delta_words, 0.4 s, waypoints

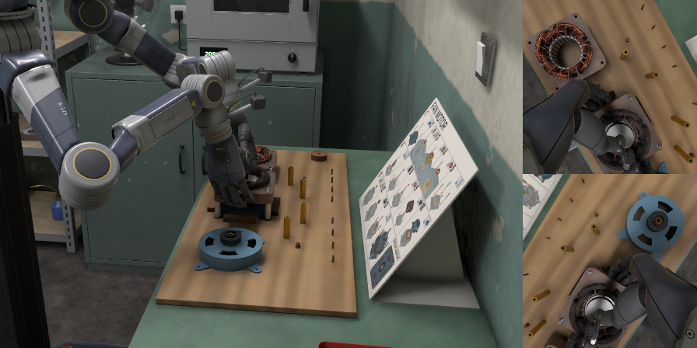R -23 545 1240, 31 69 65, 7 67 -74, 63, tips 15 11 124, 21 86 126, 3 90 126, -13 87 122, -27 84 110. L -17 546 1328, 21 70 -69, -17 -66 -73, 62, tips 15 -11 124, 21 -87 126, 4 -90 126, -13 -87 122, -27 -85 109. Base. Camera 643, 1 39 92, 100 -2 0

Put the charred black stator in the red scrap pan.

R left 2 up 23 away 24 tipaway 4 ccw 1 tipright 1 close 15t500500500i499481499m501466492r501480498l500500500 L left 5 up 23 near 24 tipnear 4 cw 1 close 15t500500500i500519498m501532493r501518499l500500500 B500500500
